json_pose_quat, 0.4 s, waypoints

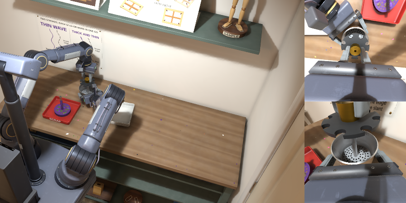R 625 121 44, 57 72 -40, 78 -62 0, 107. L 628 124 152, 1 0 -100, -18 98 0, 31. Base. Camera -615 -737 1520, 66 23 -72, 41 -91 8
{"right": {"position": [0.625, 0.121, 0.044], "rotation": [0.236, -0.753, -0.365, -0.493], "gripper": 0.107}, "left": {"position": [0.628, 0.124, 0.152], "rotation": [0.004, -0.091, 0.996, 0.000], "gripper": 0.031}, "base": [0.000, 0.000, 0.000]}

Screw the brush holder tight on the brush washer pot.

{"right": {"position": [0.626, 0.121, 0.044], "rotation": [0.237, -0.755, -0.364, -0.491], "gripper": 0.097}, "left": {"position": [0.626, 0.124, 0.151], "rotation": [-0.001, 0.338, 0.941, 0.001], "gripper": 0.000}}
